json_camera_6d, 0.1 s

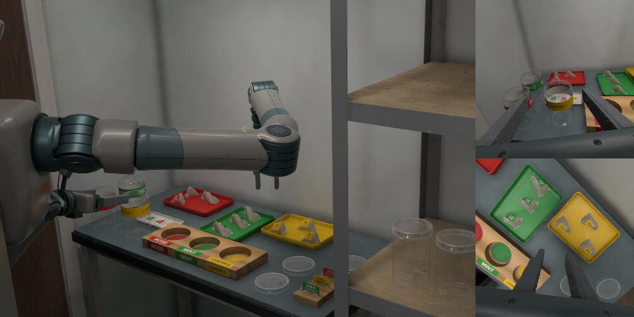R 83 72 1926, 6 95 31, 99 -2 -13, 41. L -368 107 1942, 46 -4 88, 88 10 -46, 106. Base. Camera 871, -6 -95 -32
{"right": {"position": [0.083, 0.072, 1.926], "rotation": [0.118, -0.318, 0.941, 0.991, -0.016, -0.130], "gripper": 0.041}, "left": {"position": [-0.368, 0.107, 1.942], "rotation": [0.074, -0.994, -0.079, 0.883, 0.102, -0.459], "gripper": 0.106}, "base": [0.000, 0.000, 0.000]}

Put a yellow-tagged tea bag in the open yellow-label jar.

{"right": {"position": [0.086, 0.079, 1.931], "rotation": [0.049, -0.316, 0.948, 0.997, -0.038, -0.064], "gripper": 0.041}, "left": {"position": [-0.361, 0.115, 1.957], "rotation": [0.074, -0.994, -0.079, 0.883, 0.102, -0.459], "gripper": 0.106}, "base": [0.000, 0.000, 0.000]}
